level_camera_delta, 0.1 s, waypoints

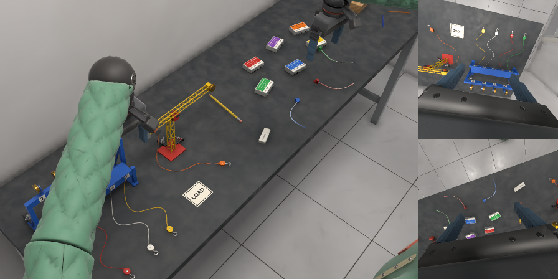R 360 801 1058, 0 100 0, -73 0 -69, 110. L -165 778 637, 0 100 0, -70 0 -71, 99. Camera 1894, 2 76 65, 100 -3 0

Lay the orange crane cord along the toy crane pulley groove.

R500501500 L527528524500490500492
